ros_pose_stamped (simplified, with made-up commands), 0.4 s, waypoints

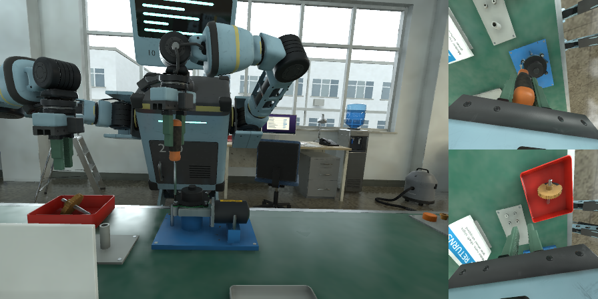R 435 -253 187, 1 0 -100, -100 2 -1, 19. L 437 15 253, 0 0 -100, -85 53 0, 29. Base. Camera 995 107 318, -99 6 -15, 5 100 4
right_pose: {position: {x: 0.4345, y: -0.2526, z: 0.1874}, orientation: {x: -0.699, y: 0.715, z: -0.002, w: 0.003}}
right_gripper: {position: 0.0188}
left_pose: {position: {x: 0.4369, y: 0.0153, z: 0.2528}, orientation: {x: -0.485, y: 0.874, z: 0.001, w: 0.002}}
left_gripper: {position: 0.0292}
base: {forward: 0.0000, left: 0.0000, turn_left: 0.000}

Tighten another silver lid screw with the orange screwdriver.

right_pose: {position: {x: 0.4343, y: -0.2527, z: 0.1874}, orientation: {x: -0.699, y: 0.715, z: -0.002, w: 0.003}}
left_pose: {position: {x: 0.4370, y: 0.0162, z: 0.2428}, orientation: {x: -0.485, y: 0.874, z: 0.001, w: 0.002}}
left_gripper: {position: 0.0004}
base: {forward: -0.0001, left: 0.0002, turn_left: 0.000}
